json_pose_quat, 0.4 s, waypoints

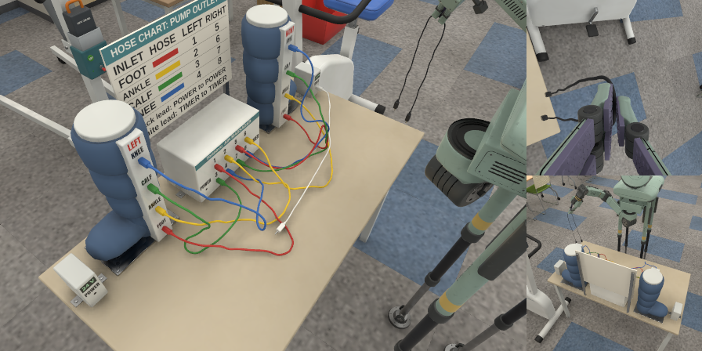R 469 -493 400, 26 -52 -81, -28 -85 45, 3. Base. Camera 274 703 913, 37 -54 -76, -81 -58 2
{"arm": {"position": [0.469, -0.493, 0.400], "rotation": [0.257, 0.946, -0.105, 0.166], "gripper": 0.003}, "base": [0.000, 0.000, 0.000]}

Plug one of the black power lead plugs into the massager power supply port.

{"arm": {"position": [0.469, -0.493, 0.399], "gripper": 0.000}, "base": [0.000, 0.003, 0.000]}
